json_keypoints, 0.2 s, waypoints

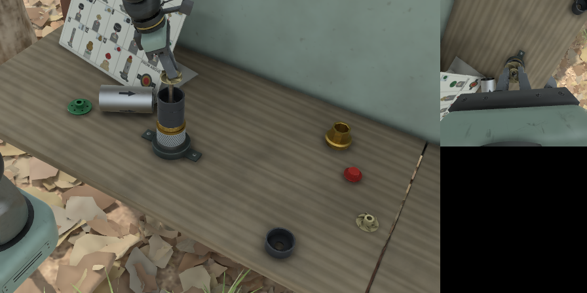R 490 -138 250, 18 -29 -94, -84 -54 0, 18. Base. Camera -306 -671 967, 63 31 -71, 50 -87 6
{"arm": {"points": [468.7, -103.9, 362.5, 506.5, -128.1, 249.6, 474.3, -148.7, 249.7]}, "base": [0.0, 0.0, 0.000]}

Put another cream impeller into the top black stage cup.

{"arm": {"points": [469.4, -103.0, 362.0, 499.0, -132.1, 249.0, 481.9, -142.7, 249.0]}, "base": [0.0, 0.3, 0.000]}
